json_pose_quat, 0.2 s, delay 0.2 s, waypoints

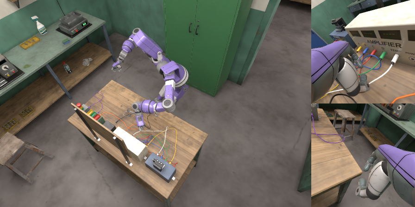R 422 -351 944, 10 22 -97, 91 -42 0, 11, tips 17 28 106, 17 65 108, 7 44 74, -10 40 66. L 494 395 911, 12 8 -99, -15 -98 -10, 8, tips 17 -31 106, 18 -64 108, 7 -43 74, -10 -40 66. Base. Camera 636 1245 2427, -21 -55 -81, -89 46 -8
{"right": {"position": [0.422, -0.351, 0.944], "rotation": [0.065, -0.837, -0.534, -0.100], "gripper": 0.011, "thumb": [0.017, 0.028, 0.106], "index": [0.017, 0.065, 0.108], "middle": [0.007, 0.044, 0.074], "ring": [-0.010, 0.040, 0.066]}, "left": {"position": [0.494, 0.395, 0.911], "rotation": [0.044, -0.994, 0.077, -0.059], "gripper": 0.008, "thumb": [0.017, -0.031, 0.106], "index": [0.018, -0.064, 0.108], "middle": [0.007, -0.043, 0.074], "ring": [-0.010, -0.040, 0.066]}, "base": [0.000, 0.000, 0.000]}

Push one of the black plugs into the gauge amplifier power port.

{"right": {"position": [0.422, -0.351, 0.945], "rotation": [0.065, -0.839, -0.532, -0.100], "thumb": [0.017, 0.029, 0.106], "index": [0.017, 0.066, 0.108], "ring": [-0.010, 0.040, 0.065]}, "left": {"position": [0.485, 0.400, 0.909], "rotation": [0.031, -0.985, 0.157, -0.064], "gripper": 0.009, "thumb": [0.016, -0.030, 0.107], "index": [0.018, -0.064, 0.107], "middle": [0.007, -0.044, 0.073]}}
